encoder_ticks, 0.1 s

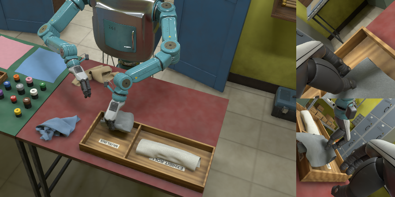R joints 70 23 -60 94 46 -46 15, 616 25 893, 28 31 -91, 61 67 42, 35, tips 15 22 125, 21 72 126, 4 72 125. L joints 97 28 -94 63 65 -56 45, 713 203 842, -4 0 -100, -100 -1 4, 0, tips 15 -37 125, 22 -52 126, 3 -52 126. Torso joints 210. Base. Camera 1621 640 2025, -68 -20 -70, -34 94 6
2840,2309,1369,3120,2577,1529,2215,35,15,22,125,21,72,126,4,72,125,3154,2364,983,2769,2783,1411,2561,0,15,-37,125,22,-52,126,3,-52,126,210,0,0,2048

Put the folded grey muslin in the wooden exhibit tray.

2840,2309,1369,3120,2577,1529,2214,35,15,22,125,21,72,126,4,72,125,3140,2356,979,2755,2748,1447,2578,0,17,-60,117,20,-36,119,4,-45,122,210,0,0,2048
